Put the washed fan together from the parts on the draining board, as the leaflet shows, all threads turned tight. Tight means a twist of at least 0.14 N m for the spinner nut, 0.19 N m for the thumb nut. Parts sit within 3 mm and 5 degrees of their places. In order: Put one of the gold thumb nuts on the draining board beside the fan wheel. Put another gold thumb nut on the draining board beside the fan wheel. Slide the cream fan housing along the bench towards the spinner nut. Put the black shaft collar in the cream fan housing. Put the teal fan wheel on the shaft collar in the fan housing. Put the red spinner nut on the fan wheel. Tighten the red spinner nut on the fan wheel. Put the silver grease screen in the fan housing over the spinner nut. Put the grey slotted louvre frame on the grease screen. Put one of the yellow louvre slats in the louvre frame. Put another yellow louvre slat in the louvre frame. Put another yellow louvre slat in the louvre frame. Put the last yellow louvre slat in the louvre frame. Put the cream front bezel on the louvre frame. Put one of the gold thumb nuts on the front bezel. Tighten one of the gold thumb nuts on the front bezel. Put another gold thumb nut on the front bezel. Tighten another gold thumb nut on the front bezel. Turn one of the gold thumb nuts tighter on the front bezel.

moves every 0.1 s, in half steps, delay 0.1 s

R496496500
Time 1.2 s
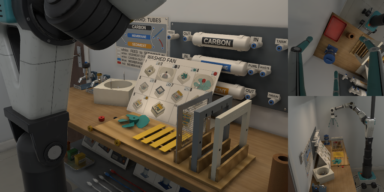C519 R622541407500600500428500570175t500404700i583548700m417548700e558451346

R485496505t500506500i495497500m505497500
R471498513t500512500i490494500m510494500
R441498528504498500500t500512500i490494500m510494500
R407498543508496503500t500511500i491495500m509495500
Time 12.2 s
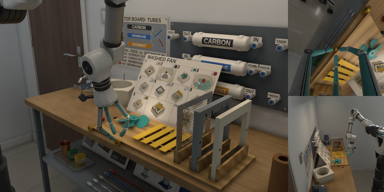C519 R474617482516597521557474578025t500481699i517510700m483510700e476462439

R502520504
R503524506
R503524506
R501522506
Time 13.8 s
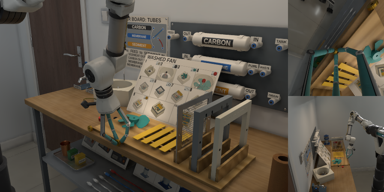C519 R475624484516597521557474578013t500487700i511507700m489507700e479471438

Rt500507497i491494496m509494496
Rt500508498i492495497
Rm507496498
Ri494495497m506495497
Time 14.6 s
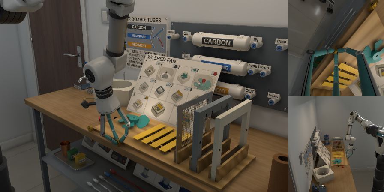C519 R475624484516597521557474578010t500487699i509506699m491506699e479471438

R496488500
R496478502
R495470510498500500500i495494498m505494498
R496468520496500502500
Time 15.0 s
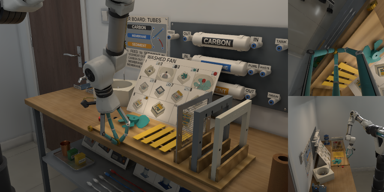C519 R475623484515597521557474578010t500487699i509506699m491506699e479469438

R495474534489500507500e506470563
R494484546481500514500e514472600
R495492556474500520500e517476632
R494498564472500523500e515488636
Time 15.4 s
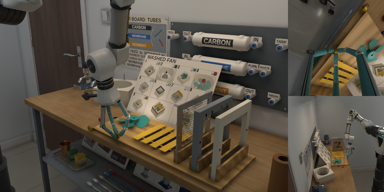C519 R474618488513598515558480579010t500487699i509505699m491506699e479464446

R495502570469500525500e516510606
R493504572467500527500e522538566
R490504565467500527500e527560535
R486504557471502527500e526568521
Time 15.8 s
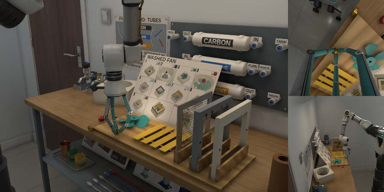C519 R474619498500600496559503581010t500487699i509505699m491506699e482464467

R488506541478502522500e520556520
R492510523t500507498i496494498m504495498e515546511
R493508511t500503499i498497499m502498499e510530499
R496504502t500499500i500501500m499500500e505514494
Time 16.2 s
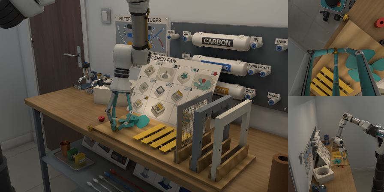C519 R472620505487597482558523578010t500487699i509505699m491506699e485472472

Rt500499500i501501500e503510494
Rt500499500i502501500m498501500
Rt500498500i502501500m498501500
Rt500496500i504501500m496502500
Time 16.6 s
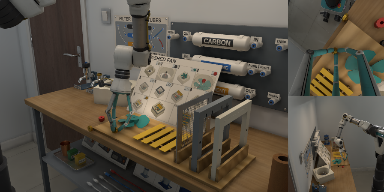C519 R472621505486597481558523578013t500485700i510507699m489506699e486474472

Rt500491500i509504500m492505500
Rt500493500i508504500
Rm495503500
hold
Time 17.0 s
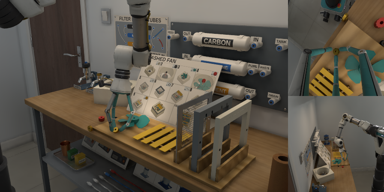C519 R472621505486597481558523578027t500478700i517509699m483510699e486474472

hold
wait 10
R496492500
R496484500
R492472497502500498500
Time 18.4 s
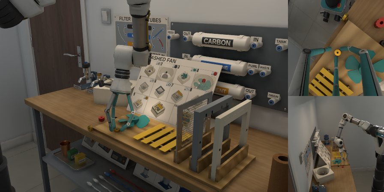C519 R472621505486597481558523578034t500476700i520511699m480512699e486474472

R488466495507502495500t500503500i498499500m502499500
R481466492513504489500t500503499i497498499m503498499
R473472489518506484500t500507498i491495498m508495498
R465478487522508478500t500500501i500501500m499500500
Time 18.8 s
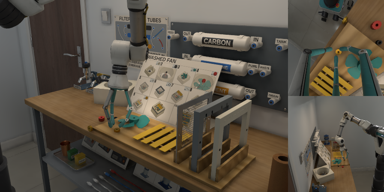C519 R471617505489598485559519578030t500479699i518510699m482511699e484469469

R461482484524510476500t500503500i497498500m503498500
R458484482526510478500t500499501i503502501m498501501e471446547
R456486482524508482500e491480491
R463490486521508486500i502501501e508512438
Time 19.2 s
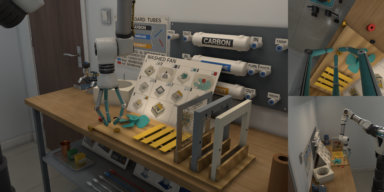C519 R466614503502600499564500577022t500482699i515509699m485509699e479457476

R475494492517506488500e515528423
R488496497511504491500
hold
hold
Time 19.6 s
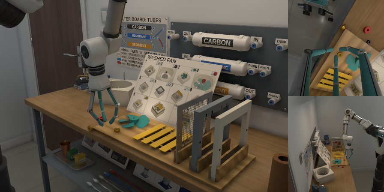C519 R462612502509599510567487573025t500481700i517510700m484509699e480460465

hold
hold
hold
Re504510476
Re507524448
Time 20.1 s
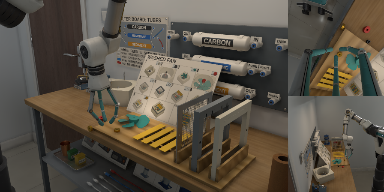C519 R462612503509599510567486573025t500481700i517510700m484509699e481461464

Re509538427
R496498498e508542418
Re504548420
Re501550424
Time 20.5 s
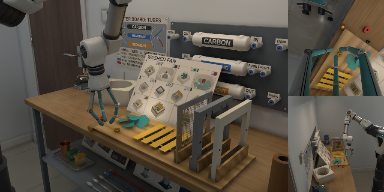C519 R462612502509599510567486573025t500481700i517510700m484509699e482466454

Re499550432
Re498546438
Re495546445
Re495540451
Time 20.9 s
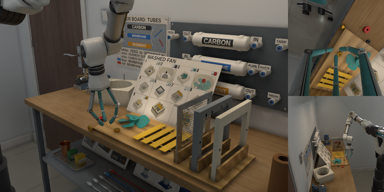C519 R462612502509599510567486573025t500481700i517510700m484509699e482474442

Re494538457
Re494534461
Re493530465
Re493528469
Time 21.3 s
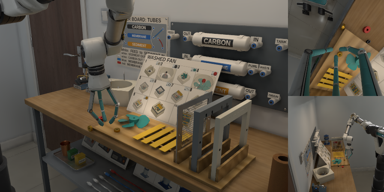C519 R462612502509599510567486573025t500481700i517510700m484509699e481481434

Re493526471
Re493524473
Re492522475
Re492522477
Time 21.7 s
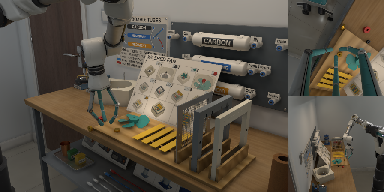C519 R462612502509599510567486573025t500481700i517510700m484509699e480487429

Re492522479
Re492520479
Re492518479
Re492518481
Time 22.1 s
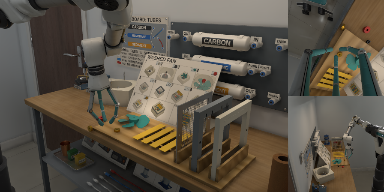C519 R462612503509599510567486573025t500481700i517510700m484509699e479491426

Re492518481
Re492518481
Re492518483
Re492518483
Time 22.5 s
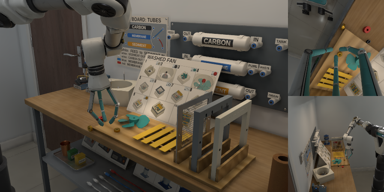C519 R462612502509599510567486573025t500481700i517510700m484509699e478494423

Re490522479
hold
Re490522479
Re490524479
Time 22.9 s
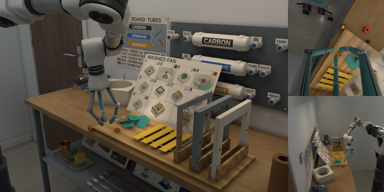C519 R462612503509599510567486573025t500481700i517510700m484509699e477498420

Re490524479
hold
hold
hold
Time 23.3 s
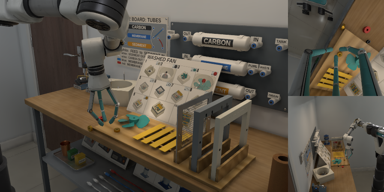C519 R462612502509599510567486573025t500481700i517510700m484509699e476502418

hold
R496498502
R487498507502500498500
R475500514502500496500
R456502524505502494500
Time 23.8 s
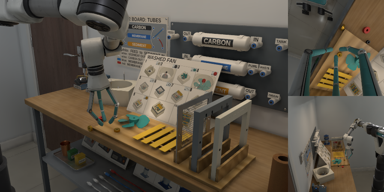C519 R461612503510599510567486573025t500481700i517510700m484509699e476502418

R438506534507502493500
R426508543509504493500
R419508544509504493500
R426510539509504493500
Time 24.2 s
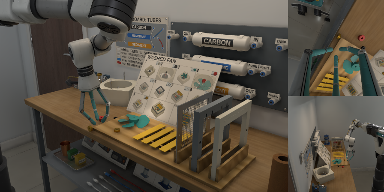C519 R452614509514598514567480572025t500481700i517510700m484509699e481504427

R439514530507502495500
R458516518
R475514508502500498500
R488508501
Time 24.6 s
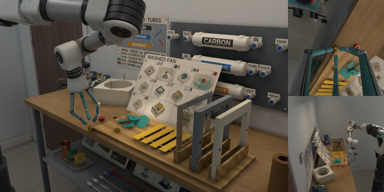C519 R443616514517597517567476570025t500481700i517510700m484509699e486509443

hold
hold
hold
R498504500
R500510500500502500500
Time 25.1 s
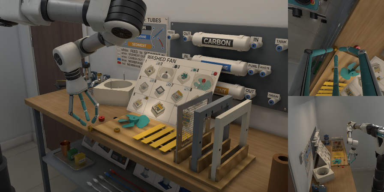C519 R442617514517597517567476570025t500481700i517510700m484509699e487509445

R500518502
R502524504500502500500
R502524504500502500500
R502520504
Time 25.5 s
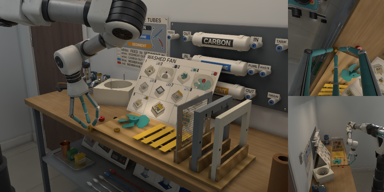C519 R443621515517597517568476569025t500481700i517510700m484509699e487510446

R500516502
R500512500
hold
R498502500
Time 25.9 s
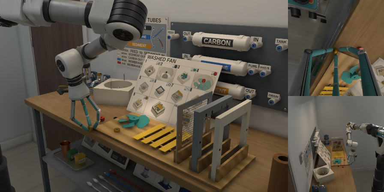C519 R444624515517597517568476569025t500481700i517510700m484509699e487512448

hold
Rt500503500i497498500m501499501
Rt500505500i495497500m503498501
Rt500505500m504498500
Rt500505500i495497500m505497500
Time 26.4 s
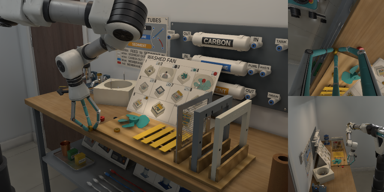C519 R444624515517597517568476569021t500484700i514508700m484509700e487512448

Rt500505500i495497500m505497500
Rt500501500i499500500m505497500
Rt500503498i496498498m504498498
Rt500507497i491494496m508495496
